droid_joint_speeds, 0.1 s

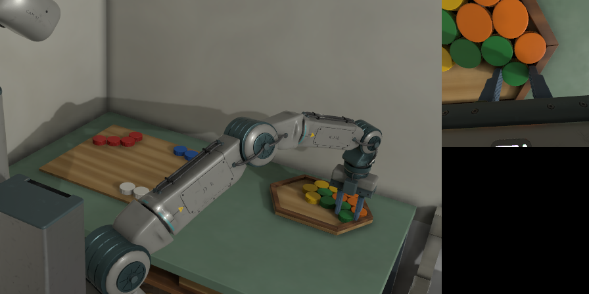R joints 19 58 -17 48 15 75 -32, 677 -302 34, -1 0 -100, 0 -100 0, 40. Torso joints 394. Base. Camera -707 -567 901, 80 38 -46, 46 -88 8

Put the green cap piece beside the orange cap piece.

[0.00, 0.00, 0.00, 0.01, 0.00, -0.01, 0.00, 0.54, 0.000, 0.000, 0.000, 0.00]
